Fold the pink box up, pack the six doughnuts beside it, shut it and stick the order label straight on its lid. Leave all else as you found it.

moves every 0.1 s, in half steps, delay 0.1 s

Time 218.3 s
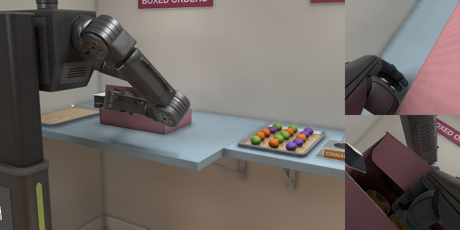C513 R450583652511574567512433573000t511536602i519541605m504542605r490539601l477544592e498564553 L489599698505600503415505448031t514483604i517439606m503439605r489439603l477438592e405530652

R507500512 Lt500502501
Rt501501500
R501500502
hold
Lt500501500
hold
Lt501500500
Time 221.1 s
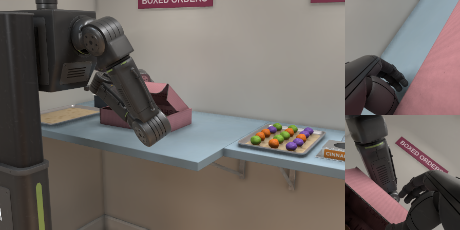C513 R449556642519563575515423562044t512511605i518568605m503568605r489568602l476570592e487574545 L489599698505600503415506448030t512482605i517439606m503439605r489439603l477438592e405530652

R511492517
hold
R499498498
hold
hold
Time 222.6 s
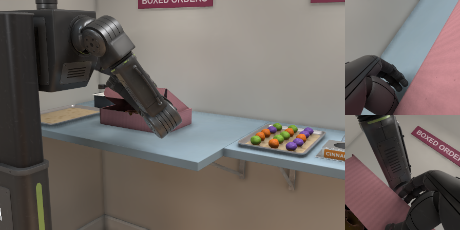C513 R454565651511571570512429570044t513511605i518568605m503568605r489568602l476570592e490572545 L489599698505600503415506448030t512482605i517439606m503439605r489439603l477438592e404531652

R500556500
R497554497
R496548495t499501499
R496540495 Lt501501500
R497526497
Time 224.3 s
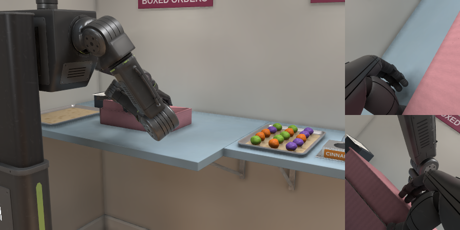C513 R452582648509585552515447584041t511514604i518568605m503568605r489568602l476570592e489572545 L490597700505600503415505448031t513483604i517439606m503439605r489439603l477438592e406530651

R492538491486500502500t501497500i500497500 L480394514
R495536494m501498500 L467394514500498500500t500499500
R496526495 L443408519503494497500
L416424528508490494500
Rm500496500 L392440535509486490500
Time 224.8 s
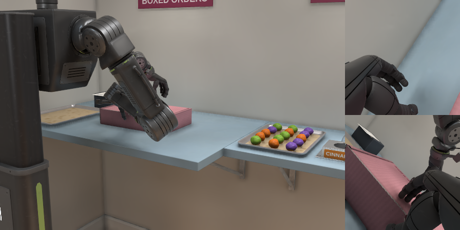C513 R451588646508588547515452587044t512511604i518567605m504570605r489568602l476570592e488573544 L484578703505600505416507446030t513482605i517439606m503439605r489439603l477438592e397517661

L377454540510482487500
Rm500495500 L370466540511482485500e369472531
L368476542513482487500
Ri500498500m501494500 L369482539513482487500
L369488536513482487500
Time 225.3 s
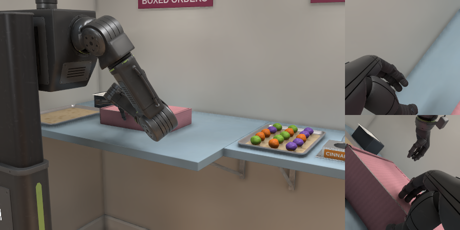C513 R451588646508588547515452587044t512511604i517567605m503570605r489568602l476570592e488573544 L458569713514598515425520437030t513482604i517439606m503439605r489439603l477438592e369509669

Ri500498500m501493500 L368490535513482487500
Rm500494500 L368490535513482487500
Ri500501500 L368492532511482488500e390508474
L368492529513482487500
L367494527513482487500
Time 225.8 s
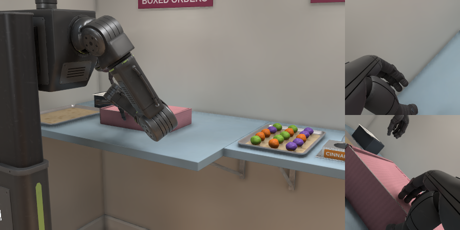C513 R451589646508588547515452587043t512511604i517567605m503568606r489568602l476570592e488573544 L427567722522594527438535430030t513482604i517439606m503439605r489439603l477438592e337512666

Ri500501500 L364496524513482487500
L364496524514482488500
Rm501494499 L367498522512484490500
L401498515509488492500
L445500506
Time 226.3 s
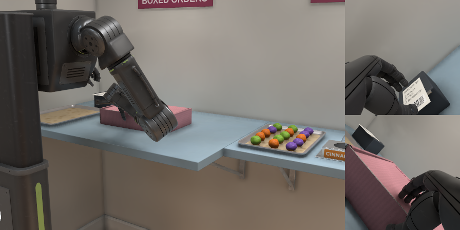C513 R451589646508588547515452587044t512511604i518567605m503568605r489568602l476570592e488573544 L399566728526589539451546426030t513482604i517439606m503439605r489439603l477438592e317515655

L483498501
Rm500494499
hold
hold
R502502499498500501500
L503498497
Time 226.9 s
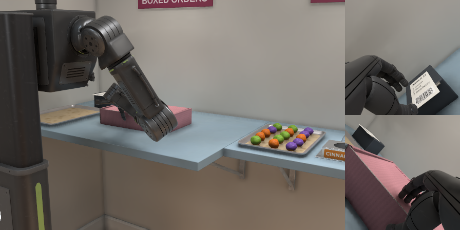C513 R451589646508588547515452587043t512511604i518567605m503567605r489568602l476570592e488573544 L397566729526588539452547426030t513482604i517439606m503439605r489439603l477438592e315515654

hold
Rm500495500 L503498497
R500502497
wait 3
R501470492514500498500 L506530511514500491500
R501438486527500495500 L512562521527500483500
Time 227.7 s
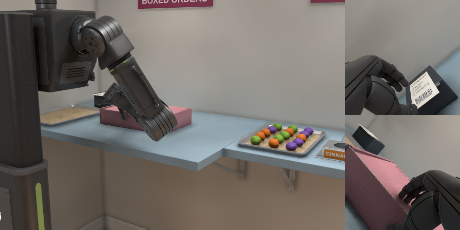C513 R451589646508588547515453587043t512511604i518567605m503568605r489568602l476570592e488573545 L397566729526588539452547426030t513482604i517439606m503439605r489439603l477438592e316515654

R504418483535500495500m500499500e508496475 L516582528535500479500e535588505
R510422484530500496500m500504500e515492480 L519580529532500479500e542594504
R522438482520500496500 L519560529526502484500e545578504
R535456479 L521540529517502489500
R551468473m500502500 L521522529511500494500
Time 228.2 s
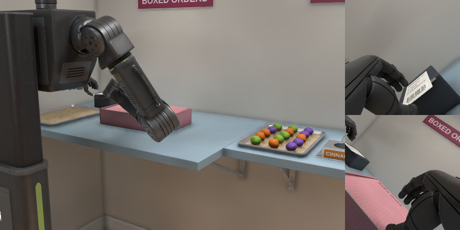C513 R452575644510578562513437577043t512511604i518567605m503566605r489568602l476570592e490572540 L401580736536575555459566437030t513482604i517439606m503439605r489439603l477438592e322530655

R567474468m500501500 L521512529
R585478458501498502500 L520506527503498497500
R598480452 L519504523
R610484448500498500500e573416416 L513500515502500499500
R614486447e568406413
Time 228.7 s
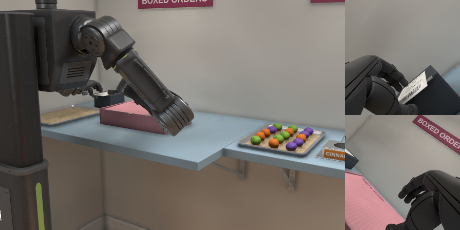C513 R469569636510577564512436576044t512511604i518567605m503568605r489568602l476570592e505560525 L406584743539571559461570440030t513482604i517439606m503439605r489439603l477438592e331538657

R619488446500498500500e556400411
R619492446e543400415 L500498497
R619494446500498500500e532400419
R620496447e521404428
R620498447
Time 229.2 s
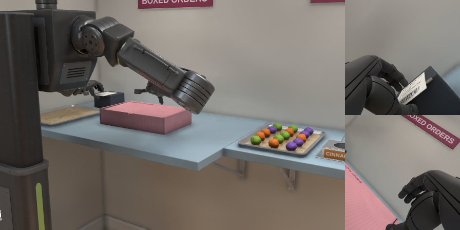C513 R495567624509577564511436576044t512511604i518567605m503568605r489568602l476570592e514538506 L406584744539571559461571441030t513482604i517439606m503439605r489439603l477438592e331538657

R612498451500498500500
R577500465
R539500481
hold
hold
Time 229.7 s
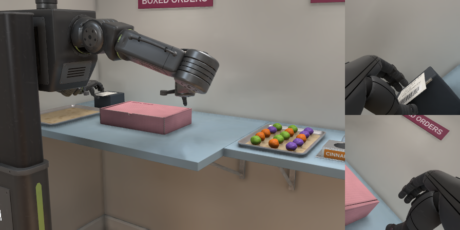C513 R513567617507577564510436576044t512511604i518567605m503568605r489568602l476570592e514529499 L406584743539571559461571441030t513482604i517439606m503439605r489439603l477438592e331538657

hold
hold
L499498498
L497498500
hold
hold
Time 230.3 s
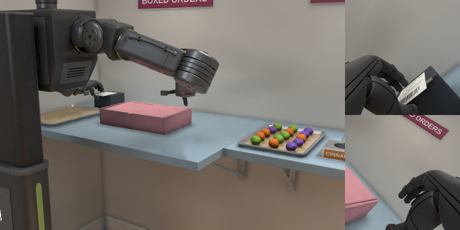C513 R513567617508577564510436576044t512511604i518567605m503568605r489568602l476570592e514529499 L406584744539571559461571441030t513482604i517439606m503439605r489439603l477438592e331538657

hold
Lt500497500i500504500m500503500r500504499l500501500
Lt500495500i500506500m500505500r500506499l500503500
Li500506500m500505500r500506500
Lt500495500i500506500m500505500r500505500l500504500
Lt500496500i500506500m500505500r500505500l500504500
Lt500496500i500506500m500505500r500505500l500505500
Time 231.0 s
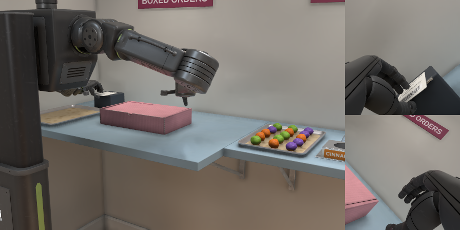C513 R513567617508577564510436576044t512511604i518567605m503568605r489568602l476570592e514529499 L406584744539571559461571441019t513477605i517446606m503445605r489445602l477441592e331538657

Lt500496500i500507500m500505500r500505500l500506500
Lt500496500i500507500m500505500r500505500l500506500
Lt500496500i500507499m500505500r500505500l500506500
Lt500495500i500505499m500505500r500505500l500506500
L499498498t499500500i500502499m500505500r500505500l500506500
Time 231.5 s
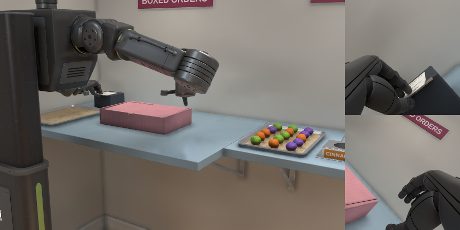C513 R513567617508577564510436576044t512511604i518567605m503568605r489568602l476570592e514529499 L406584744539571559461571441006t513472605i518455606m503453605r489453602l477449592e331538657

Lt500496498i500505498m500500499r500507500l500508500
Lt501490496i499508497m500501498
Lt502484495i499509497m500502498
L497498497t502484495m500503499r501504498
L497486497t502486495i499509496m500502499r502506497
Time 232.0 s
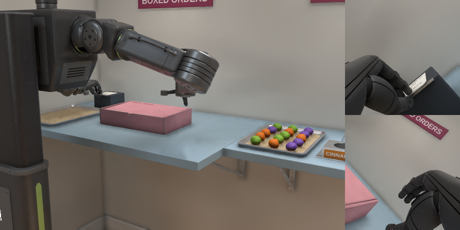C513 R513567617508577564510436576044t512511604i518567605m503568605r489568602l476570592e514529499 L406583744539570559461571441001t513470604i518457606m503455604r488458603l477459592e331538657

L496470495t501489496i499511496m500503499r502507497l500501499
L494448492
L491426486l500501500
L490402485t501489496r501503499
R499498496 L491390486m500502499r500501500
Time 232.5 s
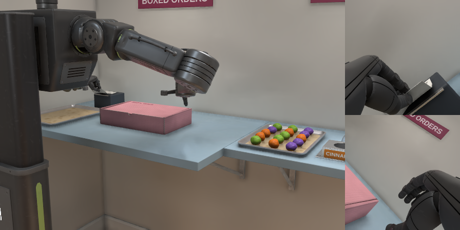C513 R513567617508577564510436576044t512511604i518567605m503568605r489568602l476570592e514529499 L405576743539571559461571441000t513466603i517459605m503457604r490462602l477460591e327533657

L493402485
L494428484i500508497
L499458477
L504480471
L515494459e494488499
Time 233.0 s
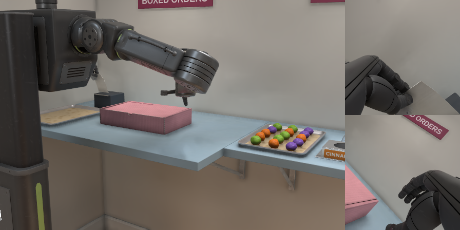C513 R513567617508577564510436576044t512511604i518567605m503568605r489568602l476570592e514529499 L404558739539571559461571441000t513467604i519459605m503457604r490463602l477460592e320522656

L529498450
L543500439
L555500428
L567500418500500500500
L578500409
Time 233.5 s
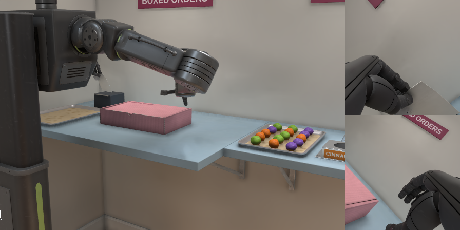C513 R513567617508577564510436576044t512511604i518567605m503568605r489568602l476570592e514529499 L410557729539571559461571441000t513467604i519459605m503457604r490463602l477460592e320521656

L586500403m501504498e543520521
L593502399e555524525
L595500398500500500500e567526528
L596502397e579534526
L596502397e587538524
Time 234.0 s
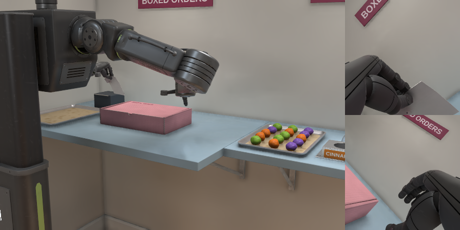C513 R513567617508577564510436576044t512511604i518567605m503568605r489568602l476570592e514529499 L431558706539571559462571441000t513467604i519459605m504457604r490463602l477460592e333527661

L597502398e598542520
L597502398500500500500e608544514
L596502400e613554502
L597502398e611582480
L597502398t502489496e609628441
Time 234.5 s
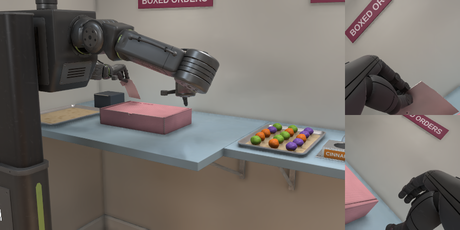C513 R513567617508577564510436576044t512511604i518567605m503568605r489568602l476570592e514529499 L450559686538571560461571441000t513467604i519459605m504457604r490463602l477460592e350535664

L597504398e607654403
L587504407e603642386
L557502434502498499500e573592413
L527500467502498499500
hold
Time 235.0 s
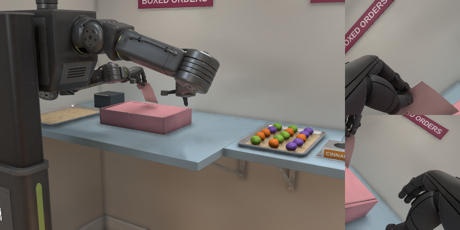C513 R513567616508577564510436576044t512511604i518567605m503568605r489568602l476570592e514529499 L470559665538571560461570440000t514467604i519459605m504457604r490463602l477460592e373563645

hold
L496500501
hold
Lm500505497
hold
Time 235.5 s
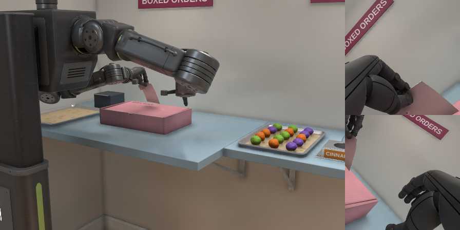C513 R513567617508577564510436576044t512511604i518567605m503568605r489568602l476570592e514529499 L471559665538571560462571440000t514467604i519459605m504457604r490463602l477460592e374563645

L497500500
hold
hold
L495510494508492491500e501522473
L491520486514484483500e500542450
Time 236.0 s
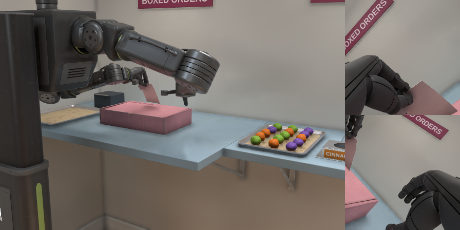C513 R513567617508577564510436576044t512511604i518567605m503568605r489568602l476570592e514529499 L471560665538570560462571441000t514467604i519459605m504457604r490463602l477460592e373563645

L487534482516484482500e496552436
L486542480e489548436
L484544477506496495500e481542440
L482540476505498496500e478538443
L481538474505500496500e478534445
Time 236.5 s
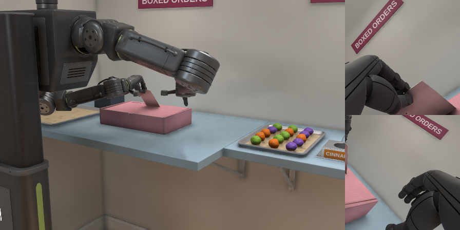C513 R513567617508577564510436576044t512511604i518567605m503568605r489568602l476570592e514529499 L468568661539562569474579444000t514467604i519459605m504457604r490463602l477460592e371574631

L482536476505500496500e478530445
L485534479505500496500e481526446
L487532482505500496500e483522449
L491524489e489516465
L493512495503500497500
